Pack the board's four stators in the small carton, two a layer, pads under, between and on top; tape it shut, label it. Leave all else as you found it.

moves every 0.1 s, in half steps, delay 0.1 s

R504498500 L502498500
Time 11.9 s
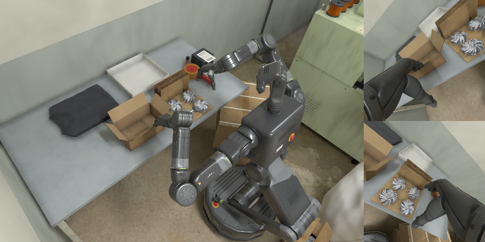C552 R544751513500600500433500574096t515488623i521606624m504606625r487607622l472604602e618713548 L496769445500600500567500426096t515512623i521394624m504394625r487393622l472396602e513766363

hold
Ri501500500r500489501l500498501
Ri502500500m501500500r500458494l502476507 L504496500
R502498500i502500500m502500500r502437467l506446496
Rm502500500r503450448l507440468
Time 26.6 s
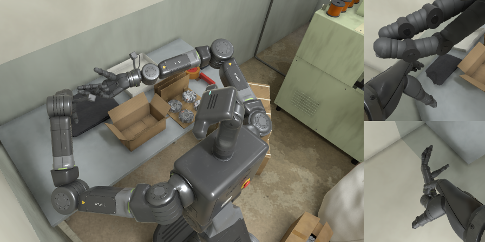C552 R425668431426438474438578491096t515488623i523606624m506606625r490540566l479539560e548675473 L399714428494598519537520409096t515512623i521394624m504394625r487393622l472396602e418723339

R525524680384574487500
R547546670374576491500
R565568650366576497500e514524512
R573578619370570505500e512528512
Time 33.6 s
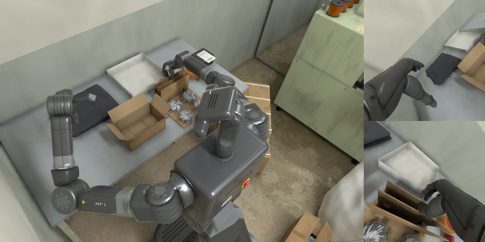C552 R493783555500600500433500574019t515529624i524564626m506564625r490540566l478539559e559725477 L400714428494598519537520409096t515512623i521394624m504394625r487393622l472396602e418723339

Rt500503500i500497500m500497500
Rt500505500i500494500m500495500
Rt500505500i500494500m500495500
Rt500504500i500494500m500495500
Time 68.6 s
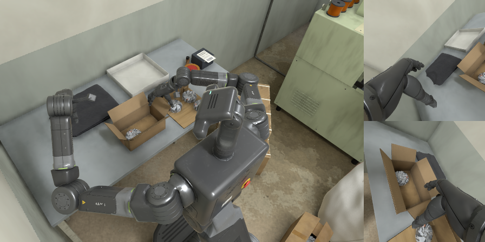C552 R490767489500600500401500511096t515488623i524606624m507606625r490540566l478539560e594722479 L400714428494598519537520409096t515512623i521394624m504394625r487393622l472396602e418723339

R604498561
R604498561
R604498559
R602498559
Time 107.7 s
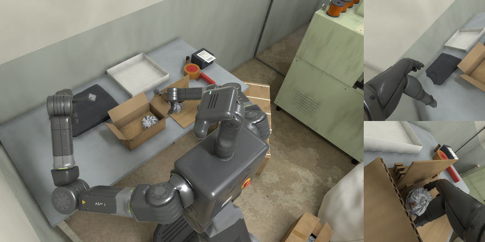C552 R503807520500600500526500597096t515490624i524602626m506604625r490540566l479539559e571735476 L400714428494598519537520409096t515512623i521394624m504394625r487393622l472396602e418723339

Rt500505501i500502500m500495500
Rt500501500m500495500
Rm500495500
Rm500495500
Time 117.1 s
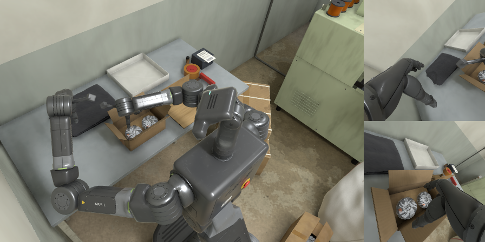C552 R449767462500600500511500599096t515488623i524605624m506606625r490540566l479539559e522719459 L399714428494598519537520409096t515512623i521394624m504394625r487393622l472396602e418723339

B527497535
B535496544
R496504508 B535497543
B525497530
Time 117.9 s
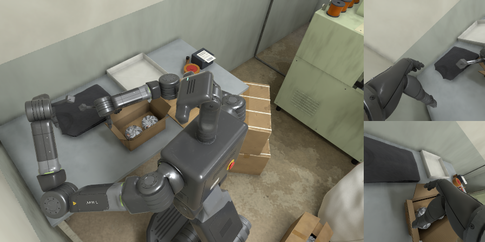C552 R426767461501600500497500600096t515488623i524605624m506606625r490540566l479539559e500719468 L382714420492598519549520415096t515512623i521394624m504394625r487393622l472396602e412723334

hold
hold
hold
hold
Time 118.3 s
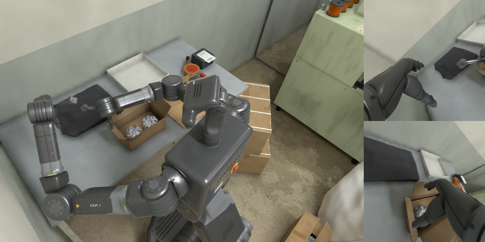C552 R426768461501600500497500600096t515488623i524605624m506606625r490540566l479539559e499719468 L381714421492598518549520415096t515512623i521394624m504394625r487393622l472396602e412723335

hold
hold
hold
hold
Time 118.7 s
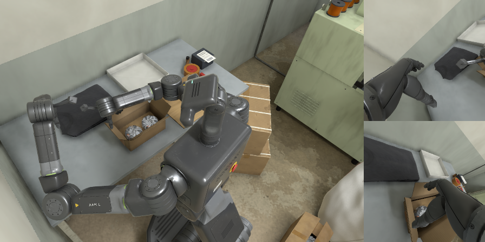C552 R426767461500600500497500600096t515488623i524605624m506606625r490540566l479539559e500719468 L382714420492598519549520415096t515512623i521394624m504394625r487393622l472396602e412723335

hold
hold
hold
hold
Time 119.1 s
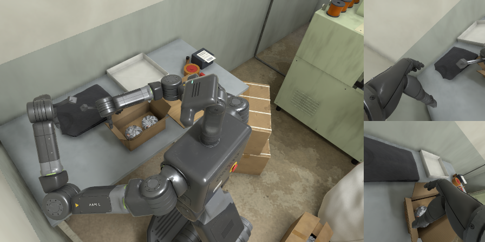C552 R426768461501600500497500600096t515488623i524605624m506606625r490540566l479539559e499719468 L382714420492598518549520415096t515512623i521394624m504394625r487393622l472396602e412723335

hold
R524498522500494500500t500504501i500497501m500499500
R546498546500488500500t500512502i500491501m500493500
R569498571500484500500t500516501i500486501m500488500
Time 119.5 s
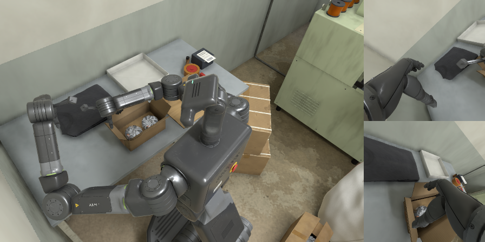C552 R428767463501600500495500600096t515490623i524604625m506606625r490540566l479539559e504720473 L381714420492598519549520415096t515512623i521394624m504394625r487393622l472396602e412723335

R579496579500482500500t500514501i500488500m500488500e591496579
R585496585500480500500t500510500i500490500m500488500e601492577
R585496583500480500500t500511500i500489500m500488500e607490569
R583496581500480500500t500513500i500489500m500488500e610490559
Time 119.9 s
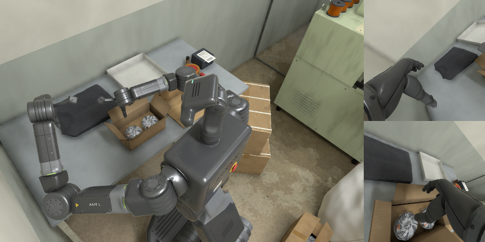C552 R443767479500600500482500598066t515507625i524587626m506590625r490540566l479539559e523719488 L382714420492598518549520415096t515512623i521394624m504394625r487393622l472396602e412723335

R583496581500480500500t500511500i500489500m500488500e610488549
R583496583500478500500t500509500i500488500m500488500e616488541
R583498585498478500500t500509500i500487500m500488500e620486533
R583498583498480500500t500510500i500494500m500488500e614484523
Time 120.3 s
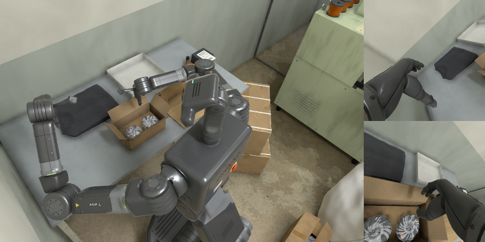C552 R459767496500600500468500595037t515521625i524572626m506574626r490540566l479539559e546716497 L382714420492598519549520415096t515512623i521394624m504394625r487393622l472396602e412723335

R583496585500480500500t500504500i500494500m500495500
R583496583500480500500t500504500m500496500
R583496583500480500500t500504499i499495499m500498499r500500499
R583498581500480502500t500502500i500499500m500498500r501500500
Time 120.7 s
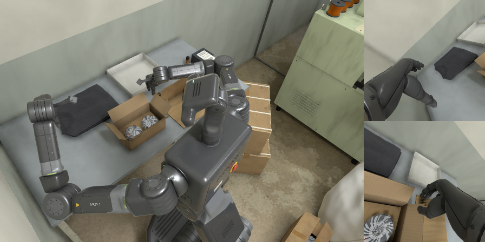C552 R475767513500600500455501589022t515528625i524564626m506565626r490540566l479539559e568713499 L382714420492598518549520415096t515512623i521394624m504394625r487393622l472396602e412723335

R583496581502480502500t500501500
R583496583500478500500i500501500
R581498583500478500500r499500500e572476483
R579506581500480500500r499500500
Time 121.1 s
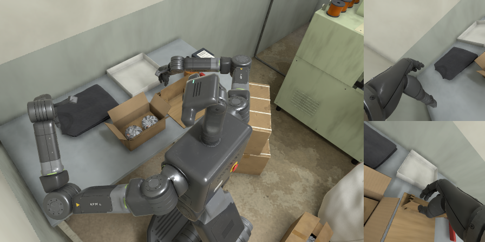C552 R491767530500600500442501581019t515530625i524564626m506564626r491540566l479539559e585710497 L382714420492598518549520415096t515512623i521394624m504394625r487393622l472396602e412723335

R573516573502482500500
R550534548500488500500
R526544524500494500500
R508534504
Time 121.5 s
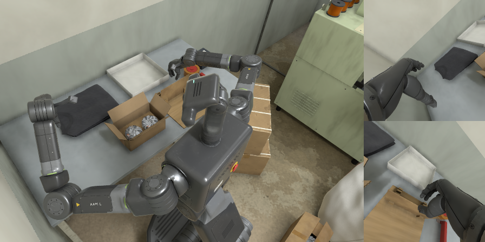C552 R503772543500600499434500575019t515530625i524564625m506564626r490540566l479539559e591710495 L382714421492598518549520415096t515512623i521394624m504394625r487393622l472396602e412723335

hold
hold
hold
hold
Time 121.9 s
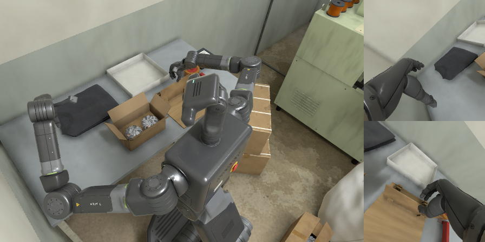C552 R504775544500600500434500575019t515530625i524564625m506564626r490540566l479539559e591710495 L382714421492598518549520415096t515512623i521394624m504394625r487393622l472396602e412723335

hold
hold
R496496498
hold
R498496496
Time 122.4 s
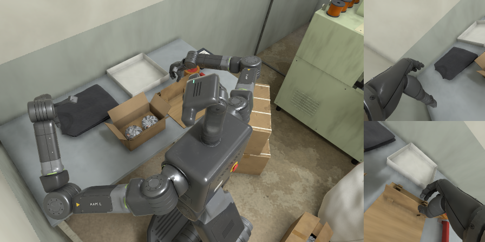C552 R503775544500600500434500575019t515530625i524564625m506564626r490540566l479539559e591710495 L382714421492598518549520415096t515512623i521394624m504394625r487393622l472396602e412723335

hold
hold
hold
R500514498
R500530498
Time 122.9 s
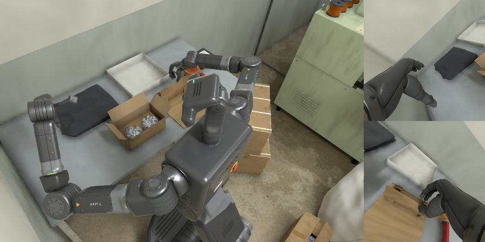C552 R503775544500600500434500575019t515530625i524564625m506564626r490540566l479539559e590710495 L382714421492598518549520415096t515512623i521394624m504394625r487393622l472396602e412723335

R500540498
R502536498
R500522498
hold
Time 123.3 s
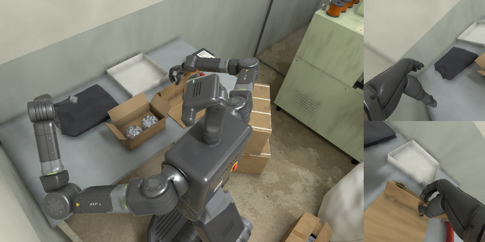C552 R503783544500600499434501575019t515530625i524564625m506564626r490540566l479539559e589713495 L382714421492598518549520415096t515512623i521394624m504394625r487393622l472396602e412723335

hold
Rt500504500i500497500m500497500
Rt500506500i500495500m500494500
Rt500506500i500495500
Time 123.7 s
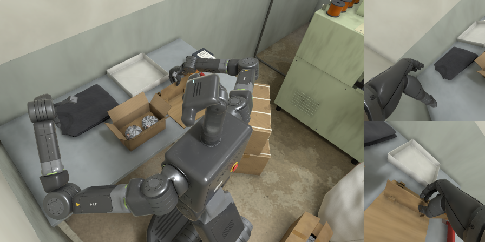C552 R503783544500600500434500575014t515533625i524561625m506561626r490540566l479539559e589713495 L382714421492598518549520415096t515512623i521394624m504394625r487393622l472396602e412723335

Rt500506500i500495500m500494500
Rt500505500i500495500m500494500
Rt500505500i500495500m500494500
Rt500505500i500494500m500495500
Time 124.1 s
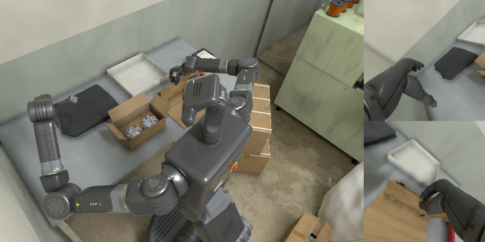C552 R503783544500600500434500575001t515538625i524555626m506555626r490540566l479539559e589713495 L382714421492598518549520415096t515512623i521394624m504394625r487393622l472396602e412723335

Rt500504499i500499500m500498499
Rt500509496i499498498m500496497r500500499l500500499
Rt501514494i499496497m500494496r500500497l501500497
Rt501514494i499494497
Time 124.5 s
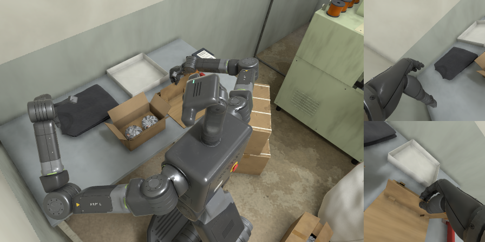C552 R503783544500600500434500575000t515540624i524554625m507554626r490540565l479539558e589713495 L382714421492598518549520415096t515512623i521394624m504394625r487393622l472396602e412723335

Rt501513495r500500497l501501497
R502480498r500500497
R502452498l500500498
R500418498i498495498r500500497l500500498
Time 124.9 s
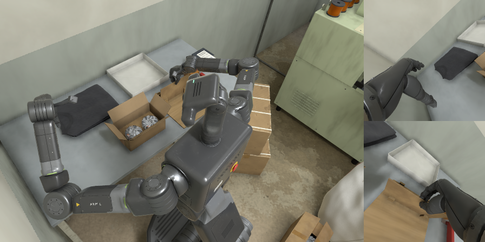C552 R503779544500600500434500575000t516540624i524554625m507554626r490540561l479540555e590712495 L382714421492598518549520415096t515512623i521394624m504394625r487393622l472396602e412723335

R500396496
R500384496m499493496r500501497l500501498
R498380496
R488386486496500498500e490472506
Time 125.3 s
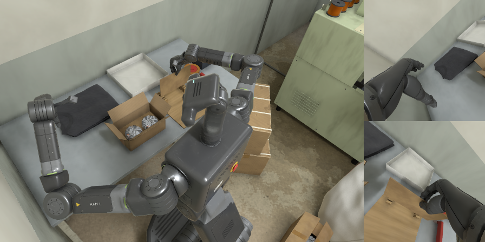C552 R503758544500600500434500575000t516540624i523554625m507553625r490541558l478540552e592707495 L382714421492598518549520415096t515512623i521394624m504394625r487393622l472396602e412723335

R472396468492500492500m499494497r500501498l500501499e466472514
R452420448486498486500
R433454431480498482500
R423486421476500480500r500502499l500501499
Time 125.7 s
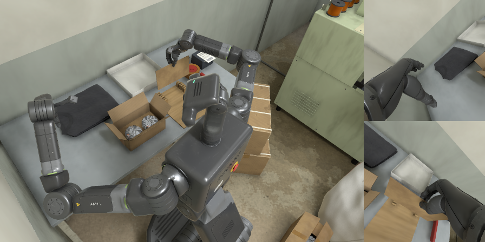C552 R495742535508599491434512574000t515541624i523554625m507553625r490542556l478541551e582703498 L382714421492598518549520415096t515512623i521394624m504394625r487393622l472396602e412723335

R419504417476500478500
R419512415476500478500e396494513
R419514415476500478500e390490507
R421514417476500478500
